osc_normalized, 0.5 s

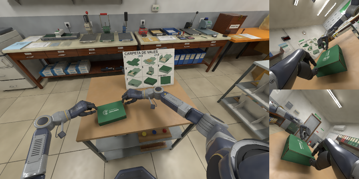R 535 -1 55, 10 66 -74, 12 73 67, 3, tips 15 31 124, 17 54 123, 7 44 74, -10 40 66, -21 39 60. L 498 185 55, 35 -57 -74, -38 64 -67, 0, tips 15 -36 123, 16 -56 123, 6 -44 71, -10 -40 63, -21 -39 57. Base. Camera 115 -11 586, 70 -10 -70, -14 -99 0

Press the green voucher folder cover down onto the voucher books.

[0.000, -0.215, 0.257, -0.003, 0.000, -0.057, 0.85, 0.000, 0.000, 0.000, -0.001, 0.038, 0.010, 0.000, 0.000, 0.000, 0.000, 0.000, 0.000, 0.000, 0.000, 0.000, -0.081, 0.196, 0.259, 0.002, 0.001, 0.048, 0.86, 0.000, 0.019, 0.007, -0.003, -0.022, 0.008, 0.001, 0.000, 0.022, 0.000, 0.001, 0.014, 0.000, 0.000, 0.009, 0.000, 0.000, 0.000]
